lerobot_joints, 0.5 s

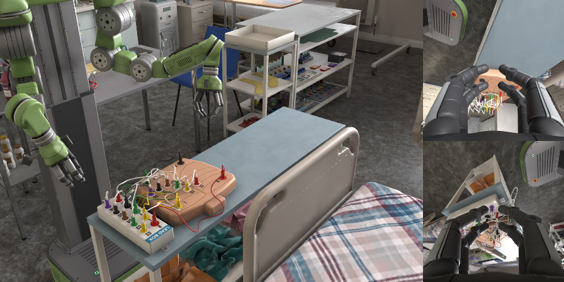R joints 24 -18 81 55 133 158 -58, 483 -283 170, 14 31 -94, -91 42 0, 17, tips 18 -16 146, 18 16 147, -18 17 147, -18 -17 147. L joints 25 -22 88 50 85 -151 -107, 477 290 169, 15 -31 -94, 90 44 0, 17, tips 18 16 146, 18 -16 146, -18 -17 146, -18 17 147. Torso joints 731. Base. Camera 1518 -751 855, -62 63 -48, 73 69 -3
{"right_j1.pos": 24.0, "right_j2.pos": -17.5, "right_j3.pos": 80.8, "right_j4.pos": 55.2, "right_j5.pos": 133.2, "right_j6.pos": 158.4, "right_j7.pos": -58.1, "right_grip.pos": 13, "right_thumb_x.pos": 18.4, "right_thumb_y.pos": -16.3, "right_thumb_z.pos": 146.2, "right_index_x.pos": 18.4, "right_index_y.pos": 16.4, "right_index_z.pos": 146.7, "right_middle_x.pos": -18.4, "right_middle_y.pos": 16.6, "right_middle_z.pos": 147.2, "right_ring_x.pos": -18.4, "right_ring_y.pos": -16.8, "right_ring_z.pos": 147.0, "left_j1.pos": 25.5, "left_j2.pos": -21.9, "left_j3.pos": 87.9, "left_j4.pos": 49.7, "left_j5.pos": 84.9, "left_j6.pos": -151.3, "left_j7.pos": -107.3, "left_grip.pos": 13, "left_thumb_x.pos": 18.4, "left_thumb_y.pos": 16.4, "left_thumb_z.pos": 146.2, "left_index_x.pos": 18.4, "left_index_y.pos": -16.4, "left_index_z.pos": 146.4, "left_middle_x.pos": -18.4, "left_middle_y.pos": -16.9, "left_middle_z.pos": 146.4, "left_ring_x.pos": -18.4, "left_ring_y.pos": 16.9, "left_ring_z.pos": 147.0, "t1.pos": 731.3, "forward.pos": 0.0, "left.pos": 0.0, "turn_left.pos": 0.0}

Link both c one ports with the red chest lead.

{"done": true}
